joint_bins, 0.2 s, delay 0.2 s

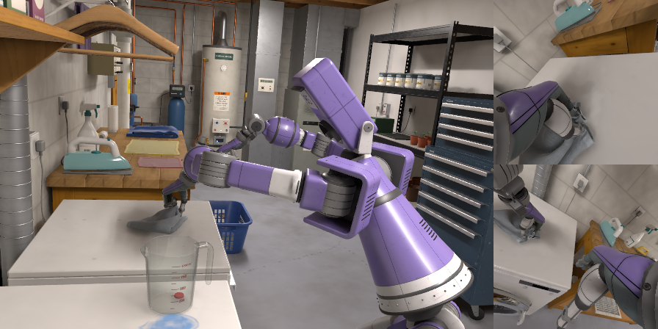R joints 127 37 -80 78 -97 67 -167, 659 -125 143, 0 0 -100, 87 50 0, 96, tips 15 -12 123, 21 103 125, 3 107 125, -13 107 122. L joints 130 26 -106 74 68 -64 69, 685 124 25, -5 -1 -100, -98 -21 6, 4, tips 15 -32 124, 16 -60 126, 6 -43 67, -10 -40 59. Torso joints 330. Camera -287 1170 529, 54 -82 -21, -83 -56 7

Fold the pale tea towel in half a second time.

128 128 128 128 128 128 128 255 128 128 128 128 128 128 128 128 128 128 128 128 128 133 125 141 111 133 141 0 128 132 128 127 123 129 128 127 129 128 128 128 128
